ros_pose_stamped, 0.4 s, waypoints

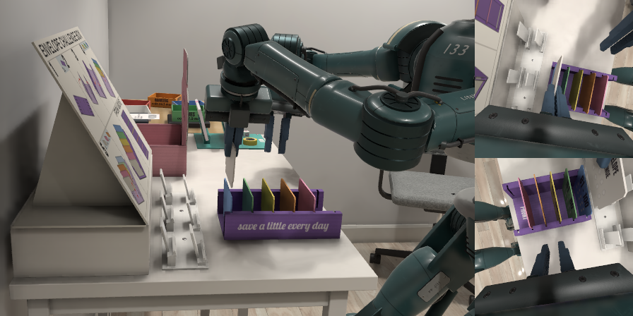R 396 -108 126, 11 32 -94, 99 0 12, 18. L 502 14 154, 3 -38 -93, -100 0 -3, 2. Base. Camera 630 999 414, -13 -95 -27, -99 13 4
right_pose: {position: {x: 0.3960, y: -0.1077, z: 0.1262}, orientation: {x: -0.691, y: -0.702, z: -0.156, w: 0.075}}
right_gripper: {position: 0.0184}
left_pose: {position: {x: 0.5023, y: 0.0139, z: 0.1538}, orientation: {x: 0.691, y: -0.697, z: 0.145, w: 0.125}}
left_gripper: {position: 0.0017}
base: {forward: 0.0000, left: 0.0000, turn_left: 0.000}

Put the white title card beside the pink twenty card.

right_pose: {position: {x: 0.4159, y: -0.1600, z: 0.1350}, orientation: {x: -0.686, y: -0.701, z: -0.182, w: 0.067}}
left_pose: {position: {x: 0.4038, y: 0.0124, z: 0.1523}, orientation: {x: 0.690, y: -0.698, z: 0.144, w: 0.127}}
left_gripper: {position: 0.0000}
base: {forward: 0.0003, left: 0.0004, turn_left: 0.000}
